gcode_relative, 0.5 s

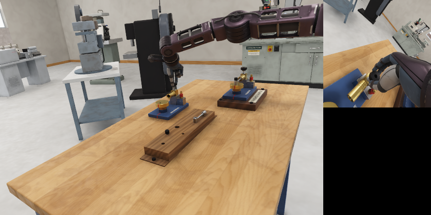R 609 -434 117, 0 0 -100, -13 -99 0, 21, tips 13 22 104, 20 55 105, 5 55 105, -8 35 47, -18 36 43. Camera 504 569 379, 16 -92 -35, -99 -13 -10

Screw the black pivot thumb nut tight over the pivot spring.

G91 G1 X-0.9 Y-0.2 Z-0.7 A0.2 B0.0 C45.5 S30.5
M100 (thumb) -0.5 -11.9 2.1
M100 (index) 1.8 9.6 1.5
M100 (middle) -0.1 8.9 1.6
M100 (ring) 0.0 -1.5 0.6
